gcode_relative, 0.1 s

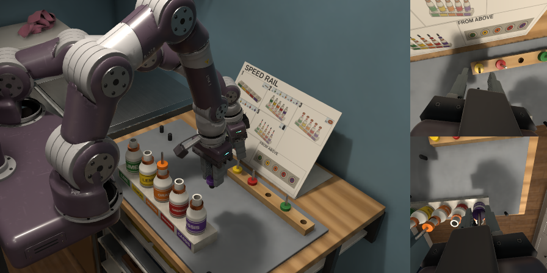R 409 -158 1054, 10 1 -100, 10 -100 0, 29. L 623 -26 970, 22 -8 -97, -35 -94 -1, 47. Base. Camera -188 -831 1806, 53 63 -57, 78 -62 4

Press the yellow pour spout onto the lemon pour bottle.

T1 G91 G1 X-7.7 Y0.6 Z2.1 A0.2 B-0.1 C0.3 S19.1
T2 G91 G1 X0.0 Y-0.4 Z-1.3
